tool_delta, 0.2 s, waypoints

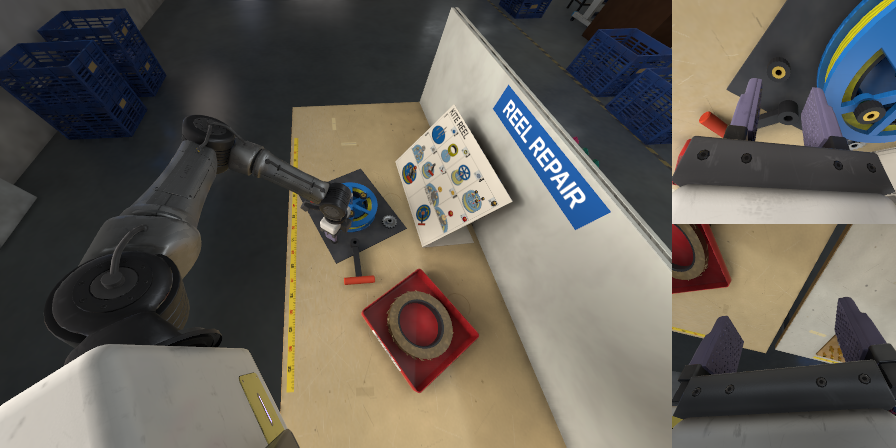R 398 380 -189, 0 100 0, 61 0 -79, 94. L -1 666 353, 0 100 0, 54 0 84, 42. Head 52 60. Camera 741, 0 87 49, 100 0 0

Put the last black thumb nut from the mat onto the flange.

R500500500 L501494523500500486500 E499500
